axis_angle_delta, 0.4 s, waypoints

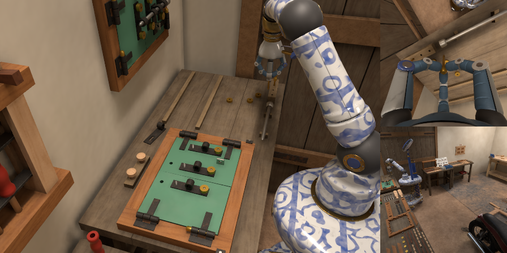R 316 -422 939, -7 0 -100, 83 55 -6, 9, tips 0 -13 132, 11 6 132, -11 6 132. Base. Camera 273 645 1557, 24 -73 -64, -95 -30 -1

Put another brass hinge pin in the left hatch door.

position: 3.3 15.2 -0.1; rotation: 0.10 0.74 0.67 10.0; gripper: 0.0; thumb: 0.0 0.2 -0.1; index: -0.4 -0.2 -0.3; middle: 0.4 -0.2 -0.3
base: 0.0 0.0 0.0
